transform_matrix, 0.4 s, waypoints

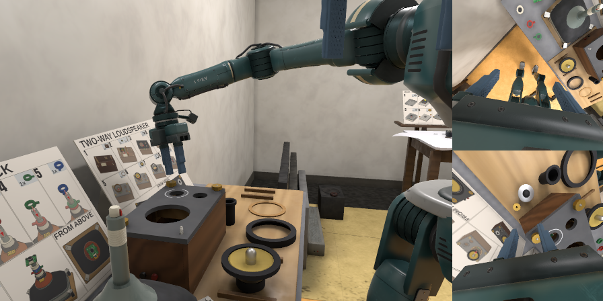R 444 -502 167, -9 22 -97, -49 84 24, 40. L 401 114 444, 0 0 -100, 0 -100 0, 110. Base. Camera 630 328 417, -36 -90 -23, -93 38 -1
right matrix: -0.867 -0.490 -0.089 0.444 -0.496 0.839 0.224 -0.502 -0.035 0.238 -0.971 0.167; gripper: 0.040
left matrix: 1.000 0.002 0.001 0.401 0.002 -1.000 0.000 0.114 0.001 0.000 -1.000 0.444; gripper: 0.110
base: 0.000 0.000 0.000

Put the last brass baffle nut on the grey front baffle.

right matrix: -0.232 -0.966 -0.117 0.437 -0.934 0.188 0.303 -0.514 -0.270 0.179 -0.946 0.138
